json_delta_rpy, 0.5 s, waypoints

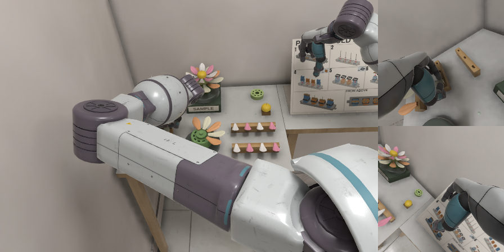R 682 -164 249, 0 0 -100, 100 0 0, 46, tips 22 12 153, 22 103 155, 8 54 93. L 761 377 40, 5 -2 -100, -31 -95 0, 0, tips 24 -43 133, 27 -72 135, 9 -54 85. Base. Camera -100 410 928, 68 -10 -72, -25 -96 -11

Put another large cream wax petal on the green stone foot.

{"right": {"position": {"x": -0.9, "y": -0.2, "z": 0.4}, "thumb": {"thumb_x": -0.1, "thumb_y": 0.2, "thumb_z": 0.0}, "index": {"index_x": 0.0, "index_y": -0.2, "index_z": 0.0}, "middle": {"middle_x": 0.0, "middle_y": 0.0, "middle_z": -0.1}}, "left": {"position": {"x": -56.9, "y": -46.8, "z": 50.9}, "rotation": {"roll": -4.6, "pitch": -0.5, "yaw": 9.4}, "thumb": {"thumb_x": 0.7, "thumb_y": -6.0, "thumb_z": -2.5}, "index": {"index_x": 0.8, "index_y": 5.2, "index_z": -2.5}, "middle": {"middle_x": -0.1, "middle_y": 0.0, "middle_z": -5.7}}, "base": {"forward": -0.8, "left": 0.1, "turn_left": 0.0}}
